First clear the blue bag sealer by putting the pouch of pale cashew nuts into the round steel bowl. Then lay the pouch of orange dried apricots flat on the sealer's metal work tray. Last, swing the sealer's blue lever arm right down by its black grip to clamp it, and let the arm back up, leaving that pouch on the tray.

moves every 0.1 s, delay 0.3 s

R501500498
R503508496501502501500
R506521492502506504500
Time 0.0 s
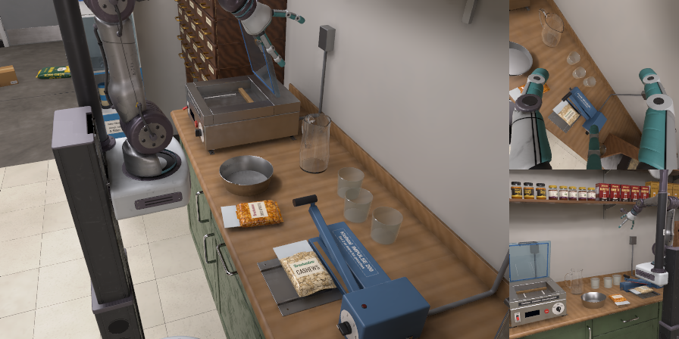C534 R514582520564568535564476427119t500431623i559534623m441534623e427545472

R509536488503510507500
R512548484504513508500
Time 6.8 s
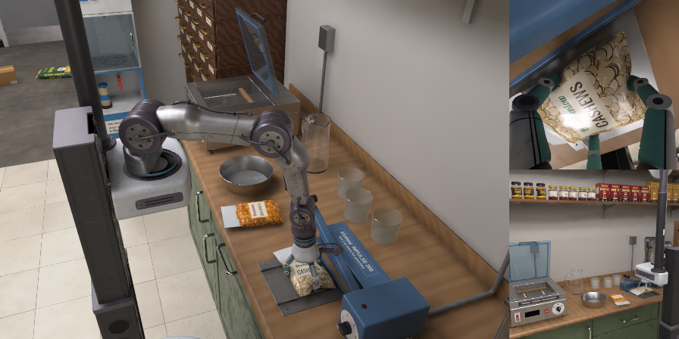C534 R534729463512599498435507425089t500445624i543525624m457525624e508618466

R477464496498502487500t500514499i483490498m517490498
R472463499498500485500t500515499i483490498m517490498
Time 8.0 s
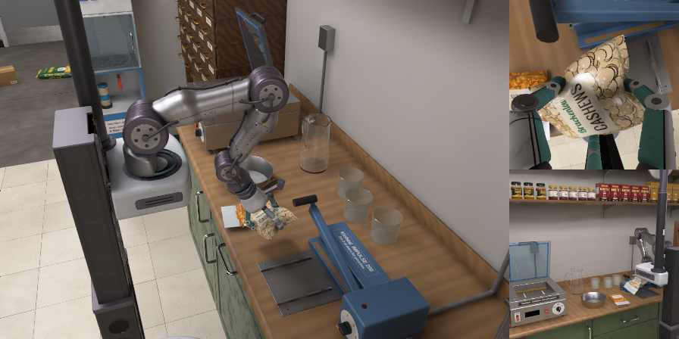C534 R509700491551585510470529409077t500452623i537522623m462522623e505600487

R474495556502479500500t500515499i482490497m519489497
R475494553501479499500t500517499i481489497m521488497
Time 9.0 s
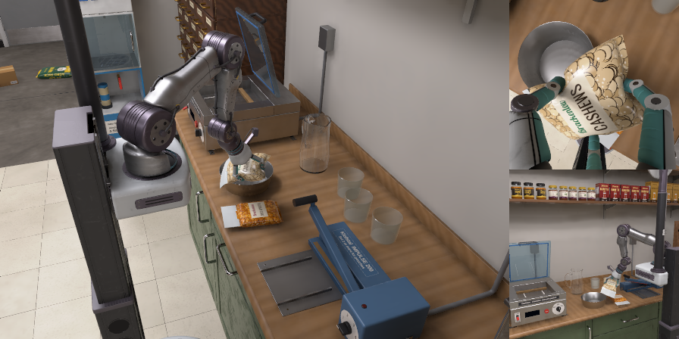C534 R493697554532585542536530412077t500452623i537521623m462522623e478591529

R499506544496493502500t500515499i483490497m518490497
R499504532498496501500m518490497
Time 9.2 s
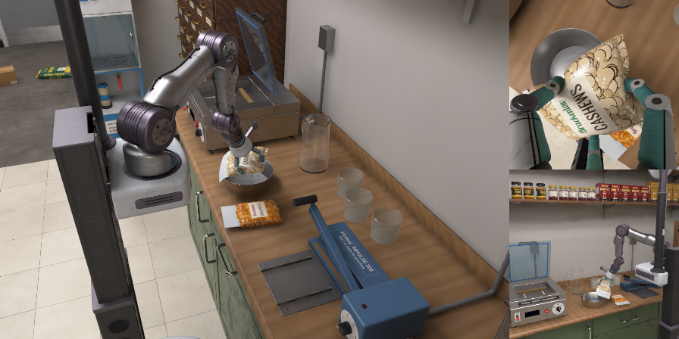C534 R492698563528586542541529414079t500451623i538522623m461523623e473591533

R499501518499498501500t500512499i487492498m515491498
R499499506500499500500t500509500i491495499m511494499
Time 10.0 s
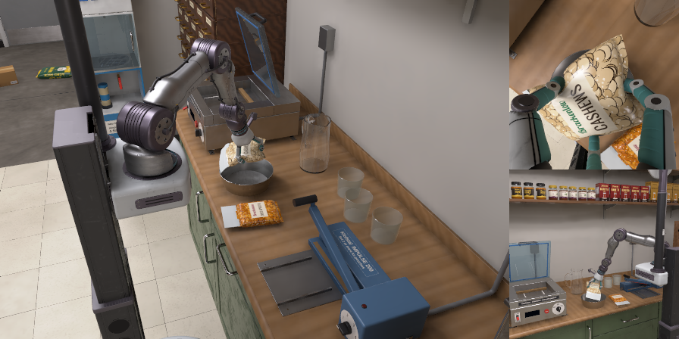C534 R492701584521589540550525417078t500452623i538522623m461523623e468598538

Rt500514499i485491498m517490498
Rt500512499i487492498m515491498
Rt500509500i491495499m511493499
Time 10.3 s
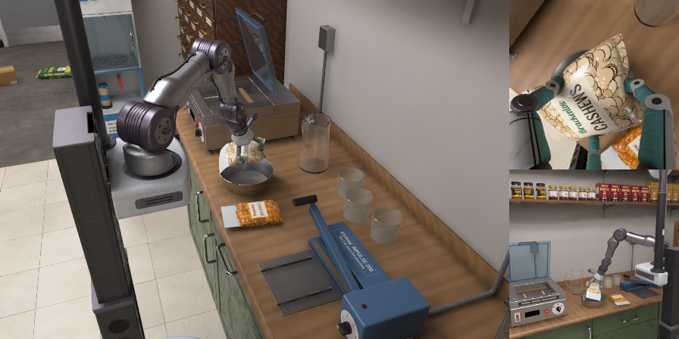C534 R492701584521589540550525417078t500451623i538522623m461523623e468598538

Rt500507500i493496499m509495499
Rt500505500i495497500m506496500
Ri495497500
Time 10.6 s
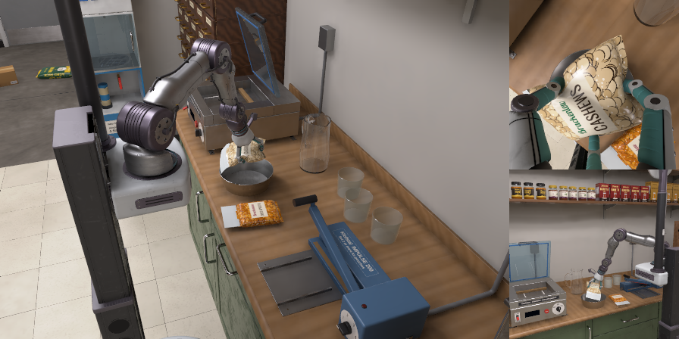C534 R492701584521589540550525417075t500453623i536521623m463522623e468598538

Ri495497500m507496500
Rt500508500i492495499m510494499
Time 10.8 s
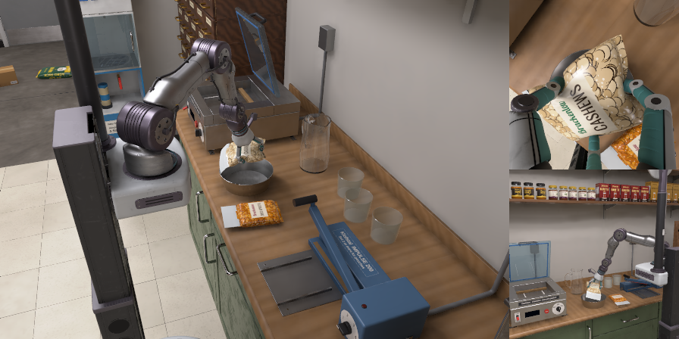C534 R492701584521589540550525417076t500452623i537521623m462522623e468598538

R500504498499500501500t500512500i487493499m515491499
R500517498497500502500t500513499i486492498m516491498
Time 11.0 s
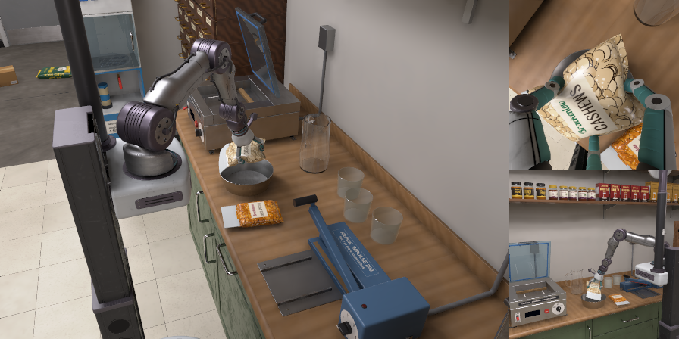C534 R492701584521589540550525417079t500451623i538522623m460523623e469598538

R501528499496499502500t500512500i487493499
R501533499495499502500t500509500i491495499m511493499
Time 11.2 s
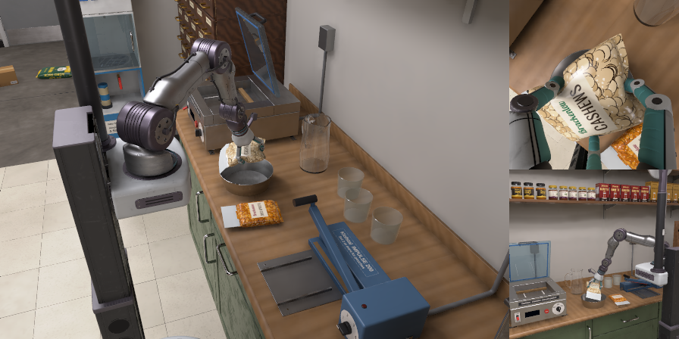C534 R492701584521589540550525417079t500451623i538522623m460523623e469598538

R501532499495499503500t500507500i493496500m509495500
R500527498495500503500t500506500i495497500m507496500
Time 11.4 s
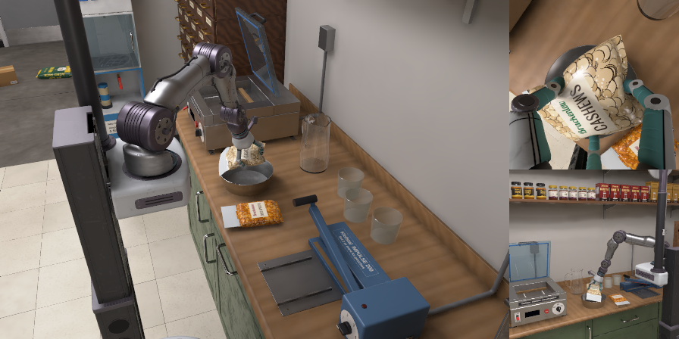C534 R492706584520591537550523417075t500453623i536521623m462522623e469601539

R500521498496500502500t500505500i495497500m506496500
R500517499497500502500t500506500m508495500
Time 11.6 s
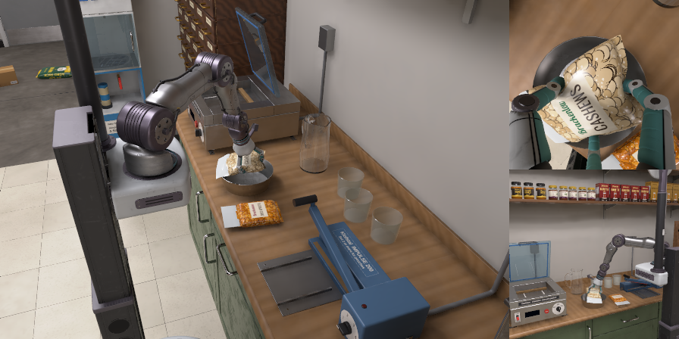C534 R492714584518593533550520416075t500453623i536521623m462522623e470608540

R500513499498500501500t500510500i490494499m513493499
R500506498t500512499i487492498m516491498
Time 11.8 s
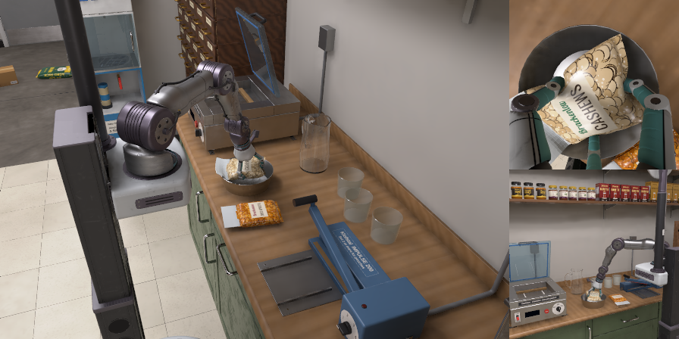C534 R492720584516594530550518415078t500452623i537522623m461523623e470614541

R500500498500500500500t500513499i486492498
Rt500510500i489494499m513493499
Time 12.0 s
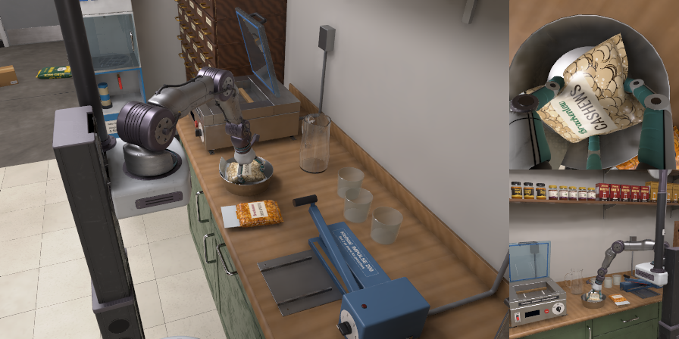C534 R492723584515595528550517415079t500451623i538522623m460523623e470619541

Rt500507500i492496499m509495499
Rt500506500i494497500m507496500
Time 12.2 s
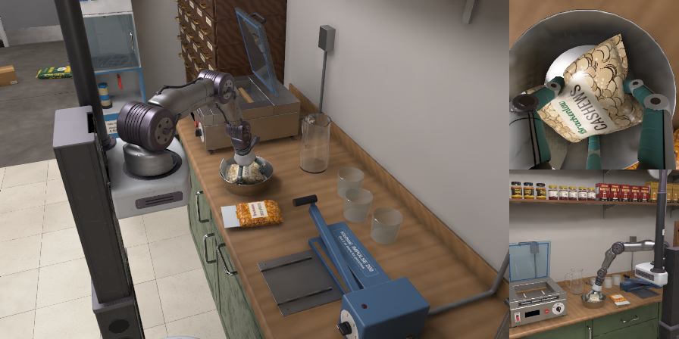C534 R492725584515595527550517415075t500453623i536521623m462522623e470621541

Rt500505500i496497500m506496500
R500499498
R500498498t500501501i499500501m503498501
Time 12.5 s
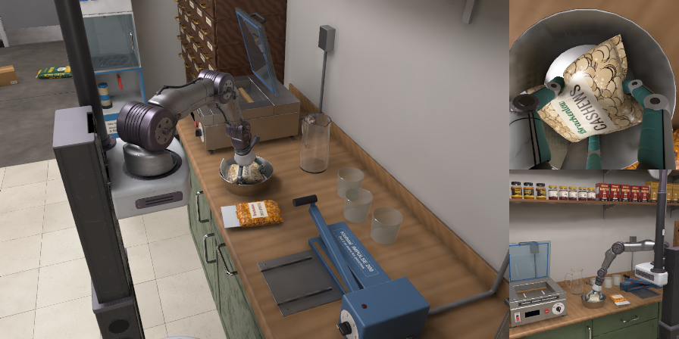C534 R492725584514595527550517415075t500452623i536521623m463522623e470621541

R500496498t500491502i511506502m491505502
R500490498t500482500i519511500m483510500
